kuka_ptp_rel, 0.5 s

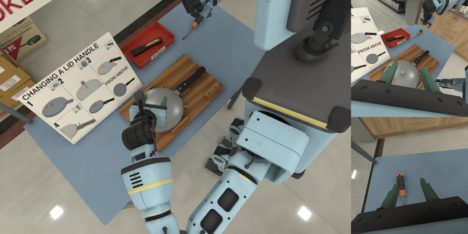R joints 112 32 -113 88 -106 105 146, 521 -317 111, -2 -65 -76, -100 1 1, 55. L joints 95 89 -75 129 -58 45 -37, 395 255 250, 34 -74 -57, -91 -42 0, 60. Torso joints 479. Base. Camera 147 487 952, 20 -29 -94, -83 -56 0

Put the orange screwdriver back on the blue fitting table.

END
